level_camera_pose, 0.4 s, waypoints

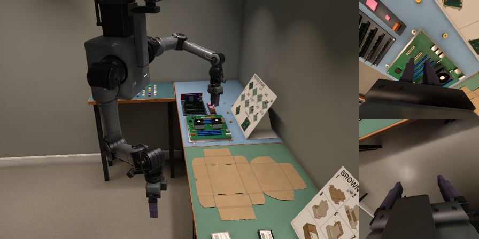R -101 798 881, 0 100 0, -4 0 -100, 94. L 215 772 1777, 0 100 -1, 58 -1 -81, 26. Base. Camera 897, -1 45 90, 100 1 0
R475700470500600500496500400094 L554693694500600499558499419026 B500500500

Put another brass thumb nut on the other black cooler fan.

L561697693500600499595500470029
